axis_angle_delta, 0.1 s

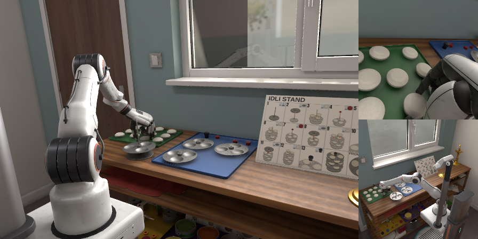R 737 358 847, 16 14 -98, 68 -74 0, 31, tips 21 30 176, 21 102 178, 9 62 101, -14 57 89, -30 56 81. Base. Camera -337 -601 1312, 80 54 -25, 54 -84 -6

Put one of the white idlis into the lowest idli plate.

position: 0.0 0.0 0.0; gripper: 1.5; thumb: 0.0 0.5 0.0; index: 0.0 -0.4 0.0; middle: 0.0 0.0 -0.4; ring: 0.0 0.1 -0.4; little: 0.1 0.1 -0.3
base: 0.0 0.0 0.0
